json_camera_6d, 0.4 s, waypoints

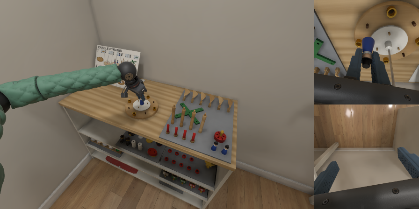R 788 79 403, 0 76 65, -98 -12 15, 110. L -89 -37 813, 24 55 80, -74 -43 52, 18. Base. Head 11 40. Camera 646, 0 -76 -65
{"right": {"position": [0.788, 0.079, 0.403], "rotation": [-0.196, 0.633, -0.749, -0.981, -0.125, 0.152], "gripper": 0.110}, "left": {"position": [-0.089, -0.037, 0.813], "rotation": [-0.630, 0.713, -0.308, -0.739, -0.430, 0.518], "gripper": 0.018}, "base": [0.000, 0.000, 0.000], "head": [0.196, 0.695]}

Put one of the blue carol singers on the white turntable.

{"right": {"position": [0.788, 0.079, 0.403], "rotation": [-0.196, 0.633, -0.749, -0.981, -0.124, 0.152], "gripper": 0.110}, "left": {"position": [-0.132, -0.033, 0.866], "rotation": [-0.590, 0.734, -0.335, -0.776, -0.402, 0.486], "gripper": 0.000}, "base": [0.000, 0.000, 0.000], "head": [0.195, 0.695]}
